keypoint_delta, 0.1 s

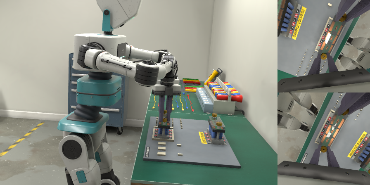R 148 437 1617, 0 100 0, 97 0 25, 25. L 162 436 1782, 0 100 0, -88 0 -48, 25. Base. Camera 554, 1 19 98, 100 -5 0

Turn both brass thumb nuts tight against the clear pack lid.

R500500499507500518492500481 L500500500505500520497500480 B500500500
